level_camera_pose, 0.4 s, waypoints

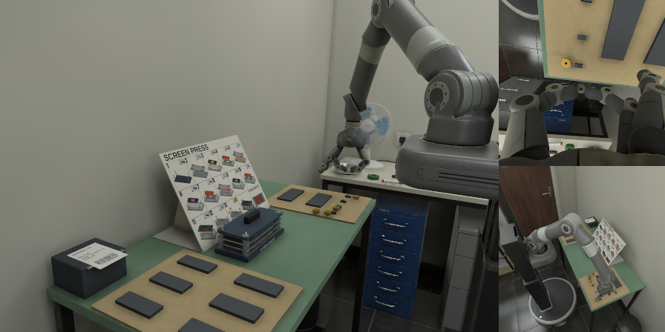R 410 367 1401, 0 100 1, -91 0 42, 10, tips 0 -19 158, 30 103 172, 0 15 159, -30 101 174. Base. Camera 481, 0 24 97, 100 -2 0
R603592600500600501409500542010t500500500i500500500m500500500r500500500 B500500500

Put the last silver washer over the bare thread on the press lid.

R586585583500600500406500534000t500503499i500497501m500496498r500499501
